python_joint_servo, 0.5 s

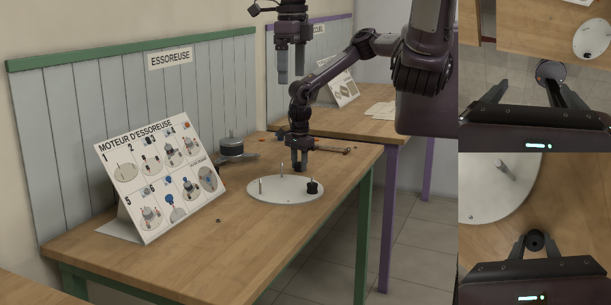R joints 93 44 -125 87 -57 3 71, 499 -283 18, 1 0 -100, 88 -47 0, 38. L joints 10 147 19 120 -76 62 133, 343 294 452, 0 0 -100, 0 -100 0, 110. Torso joints 796. Base. Camera 5 1335 619, 41 -86 -31, -90 -43 -3
right.servo_j([1.618, 0.774, -2.179, 1.519, -0.989, 0.058, 1.244])
right.gripper.move(0.038)
left.servo_j([0.179, 2.562, 0.331, 2.091, -1.330, 1.086, 2.321])
left.gripper.move(0.110)
torso.move(0.796)
base.move(0.000, 0.000, 0.000)

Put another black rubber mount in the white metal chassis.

right.servo_j([1.647, 0.766, -2.192, 1.562, -0.995, 0.055, 1.287])
right.gripper.move(0.030)
left.servo_j([0.181, 2.563, 0.330, 2.090, -1.331, 1.087, 2.318])
